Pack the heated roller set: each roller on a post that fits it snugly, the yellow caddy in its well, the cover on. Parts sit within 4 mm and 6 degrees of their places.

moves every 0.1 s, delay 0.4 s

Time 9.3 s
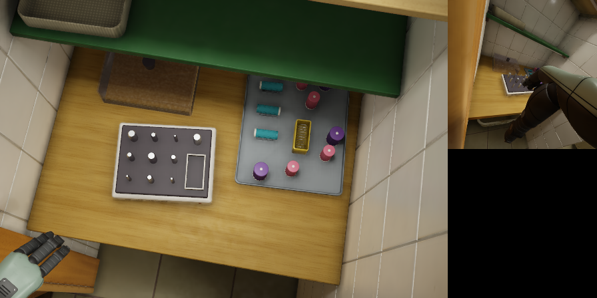C575 R405786264498597523567484573115t519487648i527625649m505626650r484626645e407801171

hold
Rm500498500
Ri497500500m500477498r500488501
Ri495500500m501448482r500451492
Ri493500499m502436455r502430465
Rm502454450r503441438
Rm502481465r503473446
Rr501495471
Rm500499493r500500491
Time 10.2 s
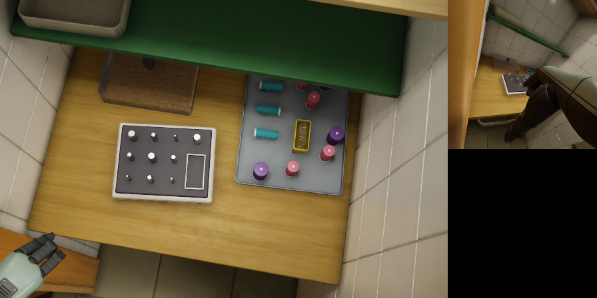C575 R405786264498597523567484573091t519487648i522623649m506572629r483575635e407801171

Ri500501500m500500494
R507503499t500503501i500497500m500500496r500500499
R519509496t500507501i500493500
R524513495503504502500t500510501i500491500
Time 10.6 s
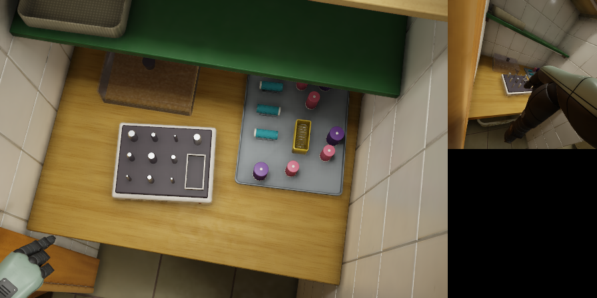C575 R405786264498597523567484573081t520487647i520621650m508553594r486548581e407801171

R522514497507510506500t500511500i500491500
R515515500510513508500t500510500i500490500
R508516503510514508500t500510500i500490500
R504517505510514507500t500510500i500489500
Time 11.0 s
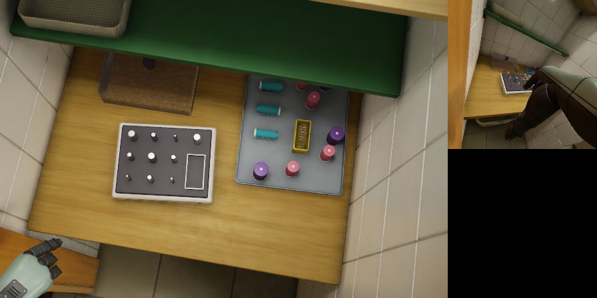C575 R411790262498597524569484571070t520494649i520613650m508553590r486548580e410801166

R502517507510514507500t500511500i500489500
R502517506510514508500t500511500i500495500
R502516506510514508500t500510500i500495500
R501517506510514508500t500502500i500495500
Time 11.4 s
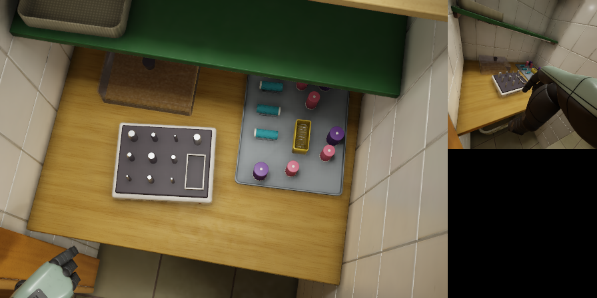C575 R416797264493592539583484553051t520507649i520601650m508553590r486548580e413802155

R501517507510514508500t500512499i501483498m500500497r500501497
R502517507510514508500t500501500i500499500m500500499r500501500
R501517507510513508500t500501500i500501500m500500501r500500501
R501518507509512507500i499507501m500500502
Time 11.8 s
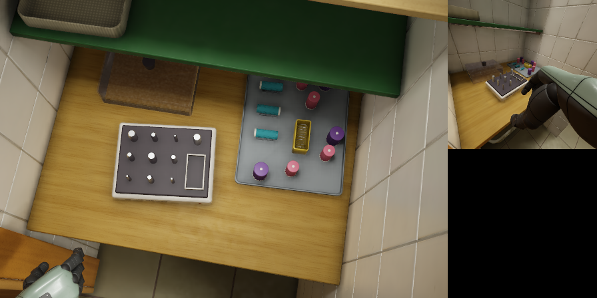C575 R417804268492584554594488532035t520518649i520592650m508553590r486548580e414802150

R502518507507510506500
R501513505505507504500
hold
hold
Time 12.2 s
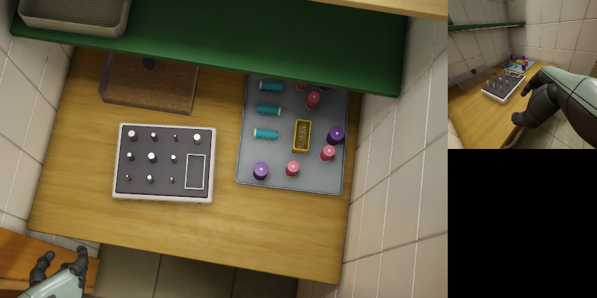C575 R417811271495574567599497511031t520521649i520589650m508553590r486549580e415802149

hold
R500500500
B500500497
B501500491
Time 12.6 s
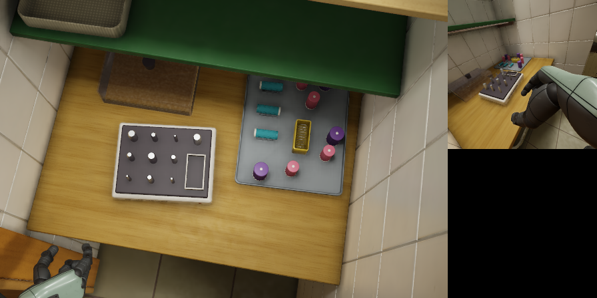C575 R418814273497571571600500505032t520521649i520591650m508553590r486548580e415802149

B502500482
B503500472
R502500500 B503500464
B504500457
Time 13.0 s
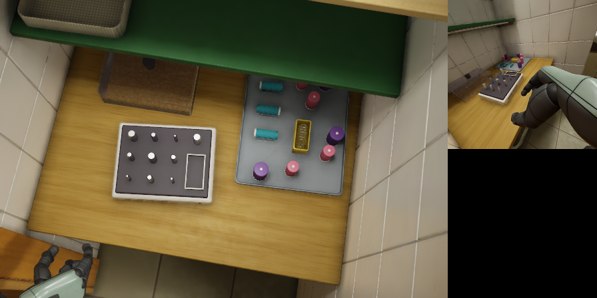C575 R419814273498571571600500504032t520521649i520591650m508553590r486548580e415802149

B505500450
B506500445
B506500441
B506500438
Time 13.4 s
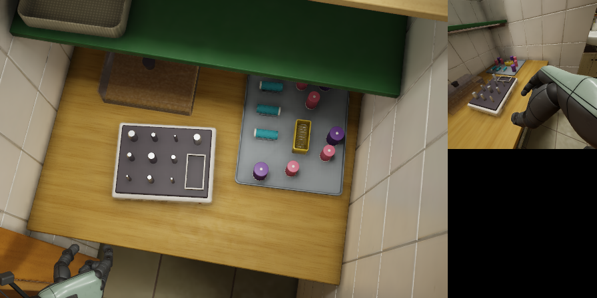C575 R434814272505571571600500493032t520521649i520591650m508553590r486548580e416802150

B506500436
B507500435
B507500436
R501500500 B506500439
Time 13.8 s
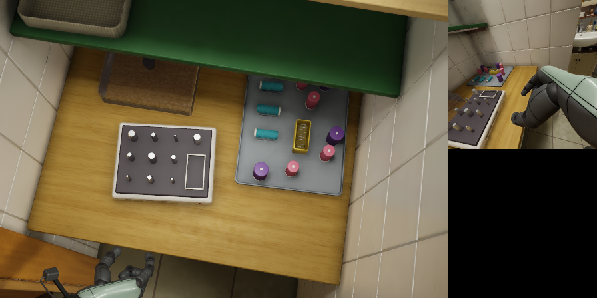C575 R459815268518571568597500475032t520521649i520591650m508553590r486548580e420802150

B505500442
B505500447
R499500500 B505500453
B505500460
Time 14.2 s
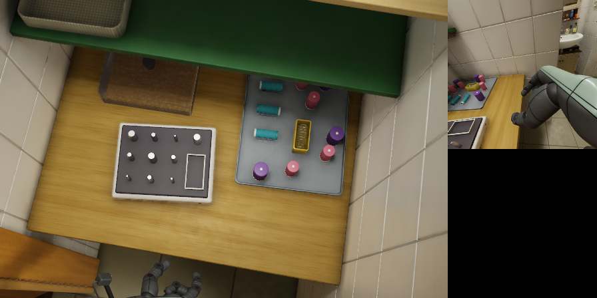C575 R485815258530571564590500457032t520521649i520591650m508553590r486548580e423802151

B504500467
B502500475
R499499500 B501500484
R498499500
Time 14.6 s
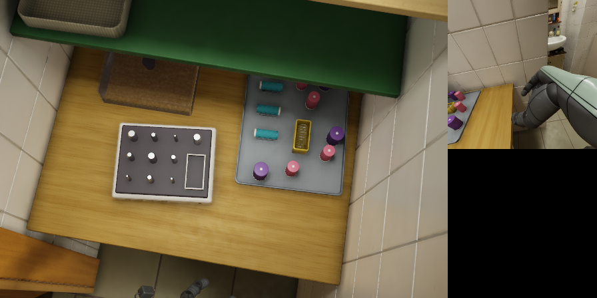C575 R502815247540571559583500444032t520521649i520591650m508553590r486548580e426802150

B505500503
B514500510
B524500516
B533501521
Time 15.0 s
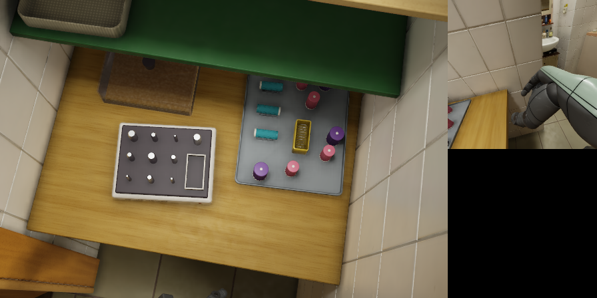C575 R508814242543571556580500440032t520521649i520591650m508553590r486548580e427802150

R502502502 B542501526
B549501530
B553501533
B557502537
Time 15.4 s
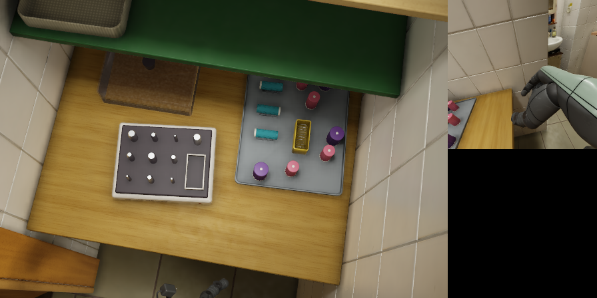C575 R511814253540571558583500444032t520521649i520591650m508553590r486548580e434802156

R500500501 B558502538
B558502537
B555502535
B551502533
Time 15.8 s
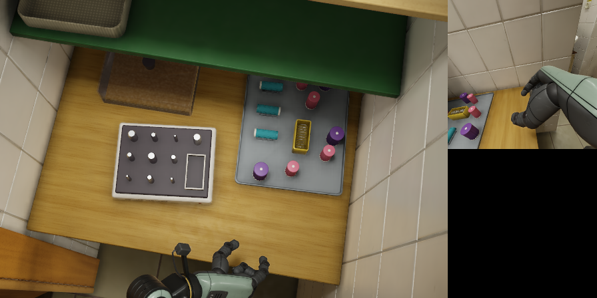C575 R517814277534571562588500452032t520521649i520591650m508553590r486548580e451802173

B544501528
B537501523
B528501518
R500499498 B519500512
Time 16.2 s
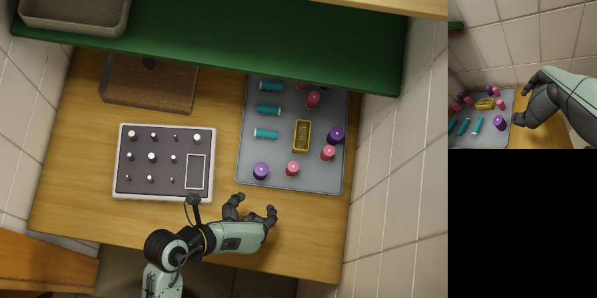C575 R521815304527571565593500462032t520521649i520591650m508553590r486548580e466802193

B508500505
hold
hold
hold
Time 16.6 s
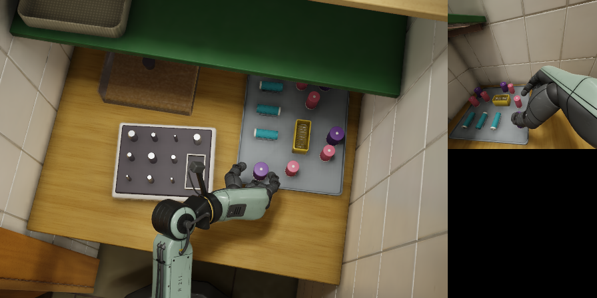C575 R522815318523571567595500468032t520521649i520591650m508553590r486548580e474802204

hold
hold
hold
hold
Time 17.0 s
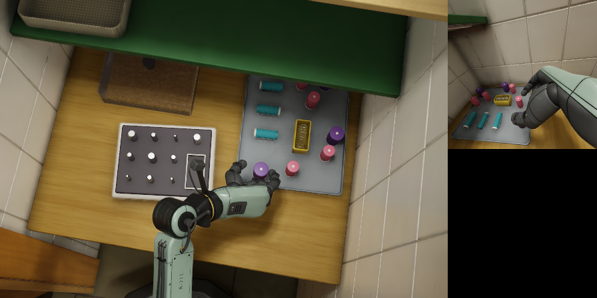C575 R522814317523571567595500468032t520521649i520591650m508553590r486548580e474802204

hold
R500504500e500504500
R500511501e500511500
R500519500e500518500
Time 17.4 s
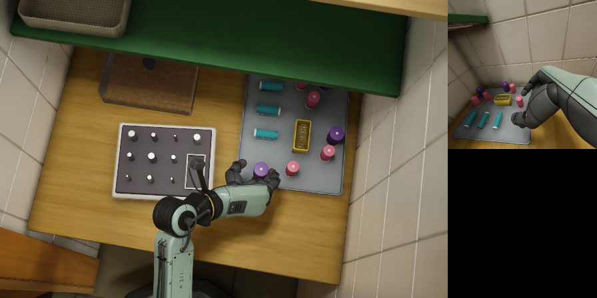C575 R522815317523571567595500468032t520521649i520591650m508553590r486548580e474802204

R500524500e500521499
R500525500e500521499
R500522500e500520499
R500519500e500520500
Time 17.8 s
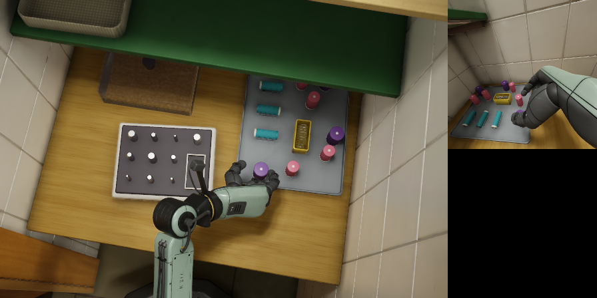C575 R522819318523571567595500468032t520521649i520591650m508553590r486548580e474806204

R500516500e500520501
R500509500e500516502
hold
hold
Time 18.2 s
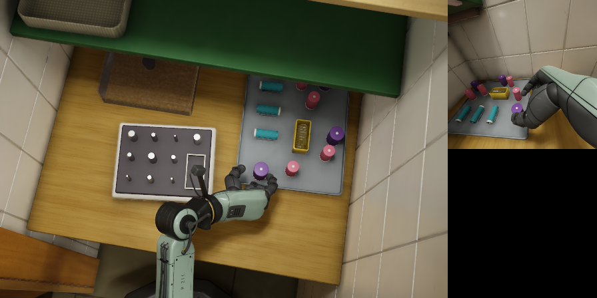C575 R522830317523571567595500468032t520521649i520591650m508553590r486548580e474815203

hold
hold
R501502500
R504506503
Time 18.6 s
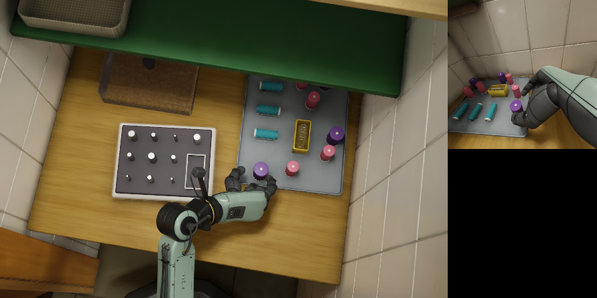C575 R522832318523571567595500468032t520521649i520591650m508553590r486548580e474819204

R508510505500501500500
R507511506
R505511505500501500500
R503513506
R503516508t500503500i500498500
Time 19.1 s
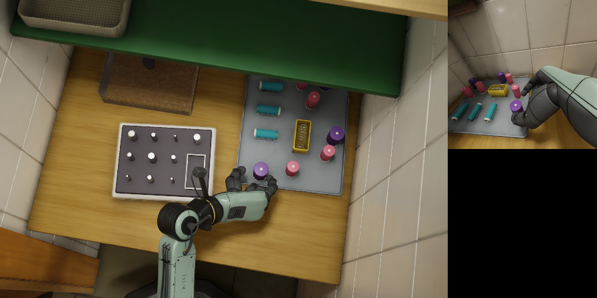C575 R523834318523571567595500468032t520521649i520591650m508553590r486548580e474819205

R502513506t500507500i500494500
R501507503
R500503501t500505500i500494500
Rt500504500i501494500
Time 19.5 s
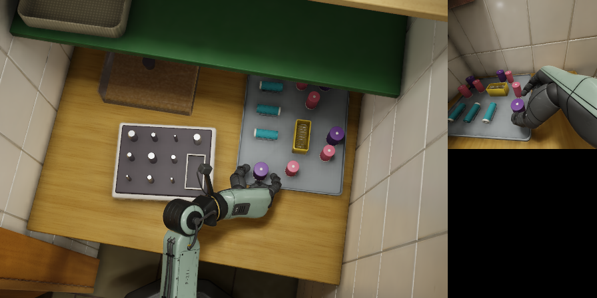C575 R525839321524571567594500467032t520521649i520591650m508553590r486548580e474819207

R500500500t500504500i501494500
Rt499504500i500494500
Rt500502499i500496499
Rt501509498i501490497m500500497r500500497
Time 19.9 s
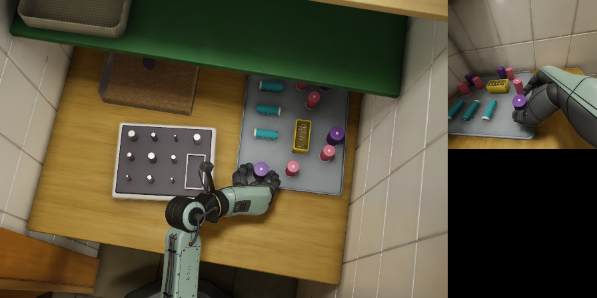C575 R526842322524571567594500467021t520528649i520584650m508553590r486548580e474819207

Rt501516496i502484495m500499496r500500496
R500498500t502518495i503483495
R499487500t502519495m500500496r500500496
R497475501500498500500t502518496m500500496
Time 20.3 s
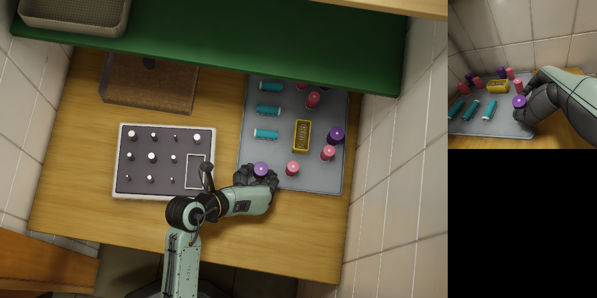C575 R526842322524571567594500467018t519529649i520580650m508553590r486548580e474819207

R490465503500492500500i502483495m500500496r500500497
R482461505500487500500m500500496r500501497
R474466507500484500500
R468474509500482500500m500500496r500501497
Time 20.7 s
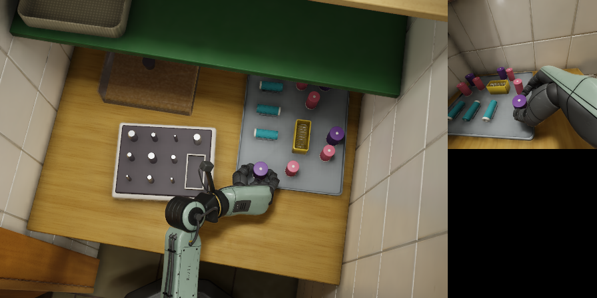C575 R526838322523571567594500467016t519531648i521579650m508552584r487549575e474819208

R463482511500481500500
R461488512500481501500m500501497r500501497
R460492512501481501500
R459494512501481500500
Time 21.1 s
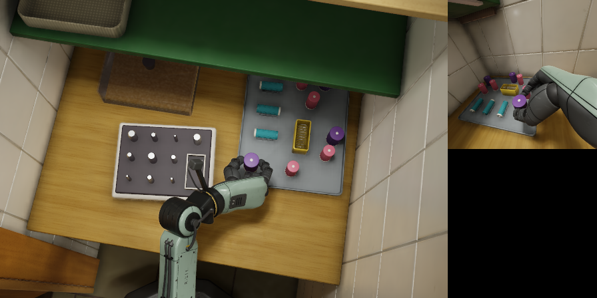C575 R516823325510571570599500487016t519531648i521579650m508552580r486549571e474819207

R459497512500481500500m500501499r500501499
R459499513500481501500
R459500513500481501500
R459501513500481501500
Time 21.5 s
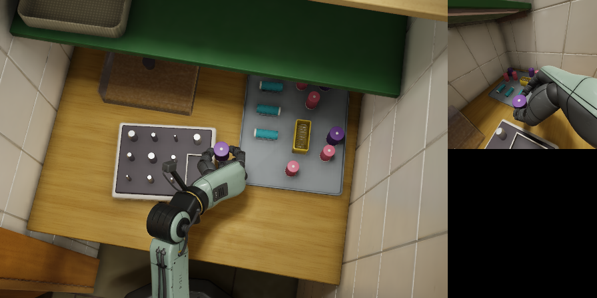C575 R498818331490571570599500515016t519531648i521579650m508553576r486551568e474819206

R459502513501482501500
R459502514501482501500
R458502514500481500500
R458503514500482500500
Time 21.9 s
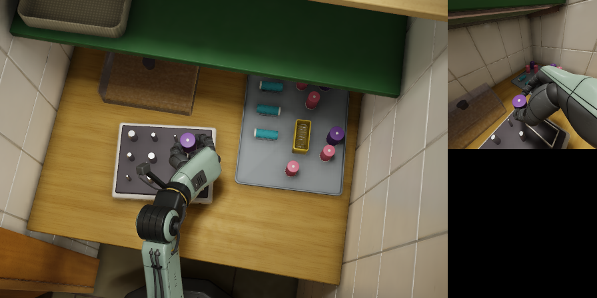C575 R478817336470571564591500542017t519531648i521579650m508554576r486551567e474819208

R461505512500487501500
R467505510500493501500
R481504506500497501500
hold
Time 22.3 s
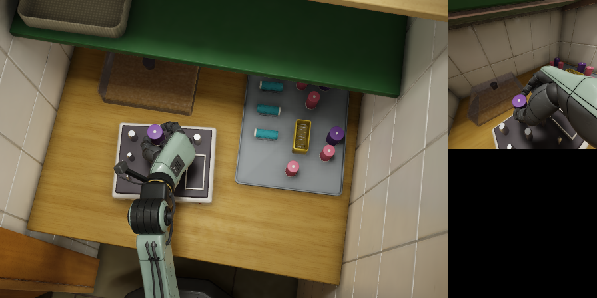C575 R459818342454571553576499565017t519531648i521579650m508554576r486551567e474819213

Rt503518496
hold
R500500500
hold
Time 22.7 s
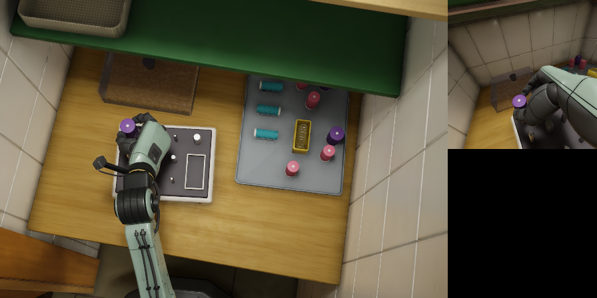C575 R447820345449571549569500573017t519531648i521579650m508554576r486551567e473819217

R500500500499500499500t503521494i503480494
R500502500495500498500t504532489i505469489m500500501r500500501
R500504501491500498500t504534488i505468487
R499508501493500498500t505535488i505466487
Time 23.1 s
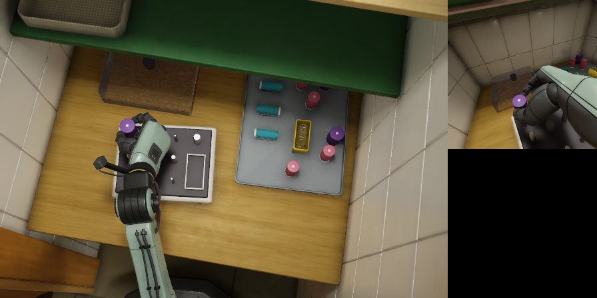C575 R448820345448571549569500573017t520531648i521579650m508554576r486551567e473819217

R500510501r500500499
R500508499
hold
R499507501
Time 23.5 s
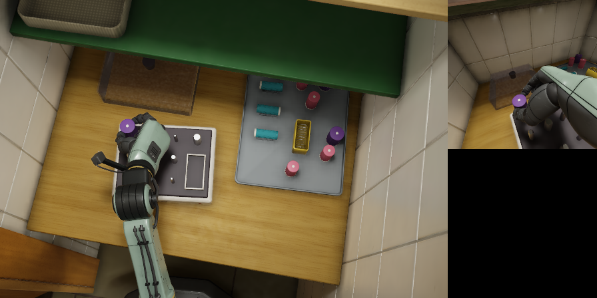C575 R448821345450575543569505572016t520532648i520579650m508554576r486551568e472819221

hold
R499506501
R499500501
R499495501
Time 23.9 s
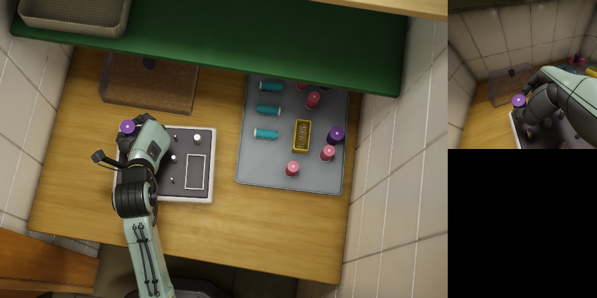C575 R448822345451576543569504572016t522531648i523579650m508554576r486551567e472819221

R499494501
hold
hold
hold
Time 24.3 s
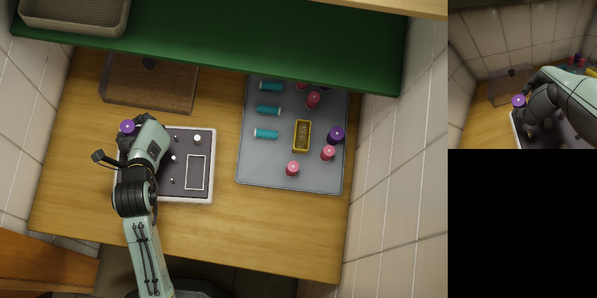C575 R448822345451576542569505572016t521532648i523579650m508554576r486551567e472819222

R501502500501500501500
R501504499502500502500
R501507498
R501509499
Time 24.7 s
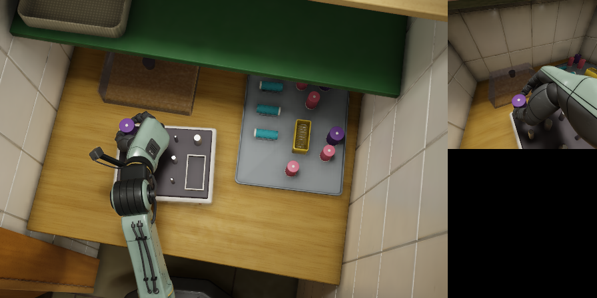C575 R448820345451576542569505572016t521532648i523579650m508554576r486551567e472819222

R500507500
hold
R500502499
hold
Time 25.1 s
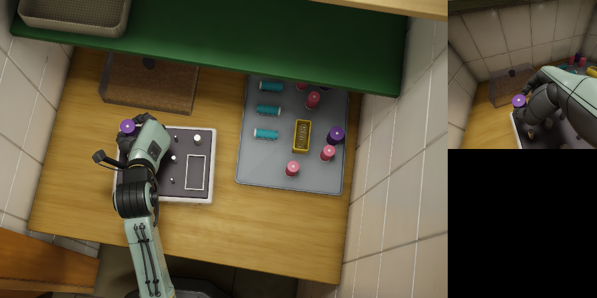C575 R448823345449575543569505572016t521532648i523579650m508554576r486551567e473819219

R500503500
R500510500
R500518499
R500525499
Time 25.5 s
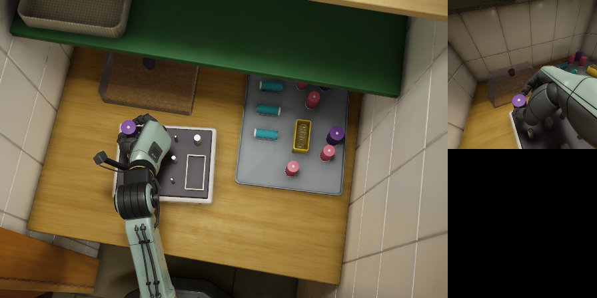C575 R448823345449574544569505572016t521532648i523579650m508554576r486551567e473819219

R500527499
R500522499
R500515499t503526492i502473491m500500499
R500507499t501509498i500491498m500500499
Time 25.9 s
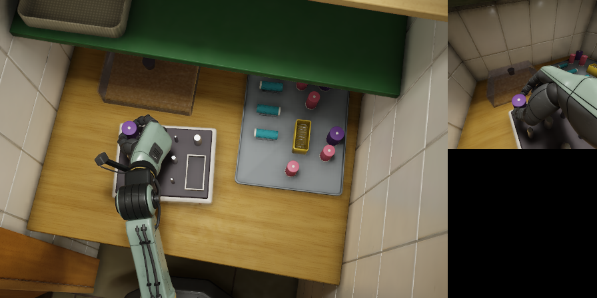C575 R448827345449574544569504572016t521532648i523579650m508554576r486551567e473819217

R500504500t499500500i500501500m500500501
R500502500t499499500m500500501
R500500500i500501500
R500498500t499500500
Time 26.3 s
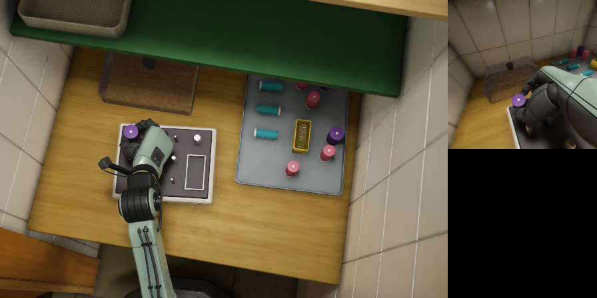C575 R448833345449574544569504572016t522532649i523579650m508554576r486551567e473819215

R500497500t500498500i500502500
R500497500t499494500i498506500m500499503r500499504
R500496500i497507499m500499508r500499506
R504488497t498497500i497504500m500498509r500499507
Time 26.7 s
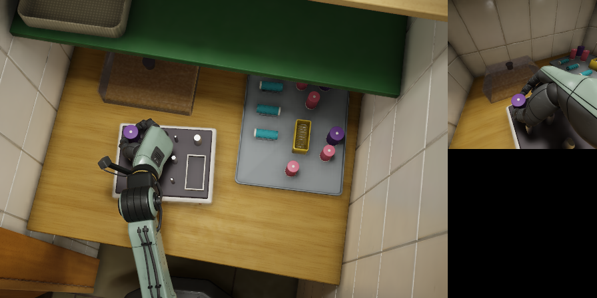C575 R448833345449575543569505572019t522529649i523582651m508554577r486551567e473819215

R511479494i498501500m500500507r500499507
R523473494500502500500m500500505r500499506
R534472496501504500500r500499504
R543477500501505500500r500499502
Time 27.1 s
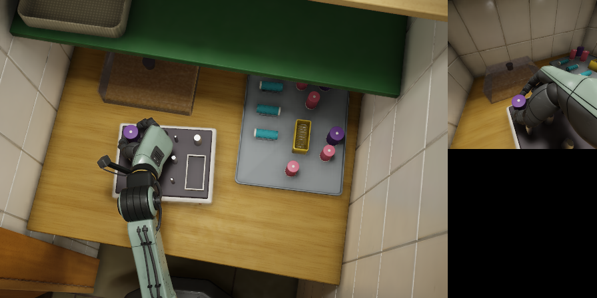C575 R448831344449575543569505572027t521524649i521588650m508553582r486550572e473819216

R547485503501506500500m500500501r500499501
R549492506501507500500
R549497507501508500500
R549501509501508499500
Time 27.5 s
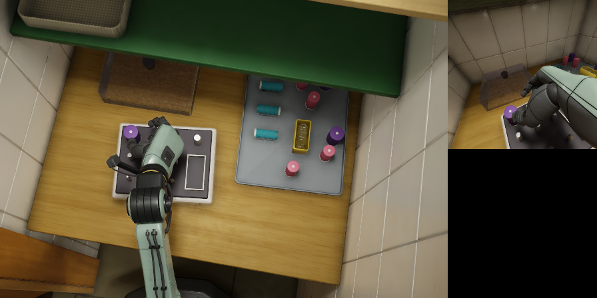C575 R460820342451574546572504570027t520524649i520588650m508552589r487549579e474819217

R549503510501508499500
R549505511501508499500
R548507511501507499500
R548509511501507499500
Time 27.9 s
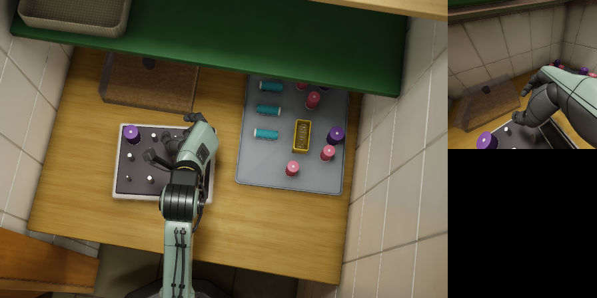C575 R482816345456573552579504562027t520524649i520588650m508552589r487548579e476819220

R548510512501508500500
R547510512501508500500
R547510512501508499500
R547510512501508499500
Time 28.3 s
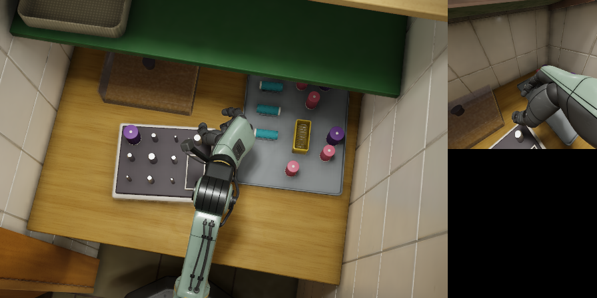C575 R504819350462573557585502553027t520524649i520588650m508552589r487548579e479818225

R547510513501508499500
R547511513501508499500
R547512513501508499500
R547512513501507499500
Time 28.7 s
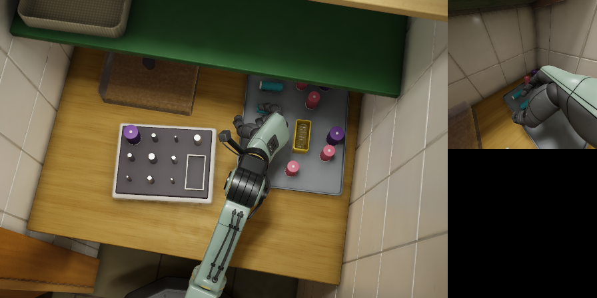C575 R526823355468572562590502544027t520524649i520588650m508552589r487548579e485817232

R545511513501506499500
R539511512501505499500
R530510510
R516506506
